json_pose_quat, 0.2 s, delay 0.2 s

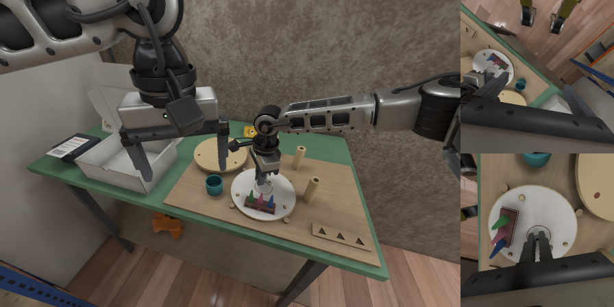R 466 -187 67, 0 0 -100, 100 1 0, 9. L 341 10 281, 0 0 -100, 0 100 0, 110. Base. Camera 123 -18 484, 75 -16 -64, -21 -98 0
{"right": {"position": [0.466, -0.187, 0.067], "rotation": [0.001, -0.702, -0.712, 0.001], "gripper": 0.009}, "left": {"position": [0.341, 0.010, 0.281], "rotation": [0.000, 0.000, -1.000, 0.000], "gripper": 0.110}, "base": [0.000, 0.000, 0.000]}

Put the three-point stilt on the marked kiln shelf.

{"right": {"position": [0.467, -0.187, 0.057], "rotation": [0.001, -0.704, -0.710, 0.002], "gripper": 0.000}, "left": {"position": [0.341, 0.010, 0.282]}}
